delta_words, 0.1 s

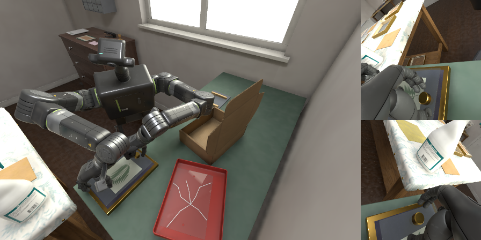R -300 573 268, 0 100 0, -100 0 -9, 62, tips 15 8 124, 23 85 125, 6 86 125, -10 40 65, -21 39 58. L -192 574 407, -1 100 0, 100 1 -3, 37, tips 15 -20 124, 24 -73 126, 6 -73 125, -10 -41 64, -22 -40 58. Base. Camera 605, -1 68 73, 100 1 0

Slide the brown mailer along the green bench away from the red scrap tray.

R left 1 up 3 ccw 1 open 1t500500500i500500500m500500500r500500500l500500500 L up 4 ccw 1 close 1t500501500i500500500m500501500r500501501l500500501
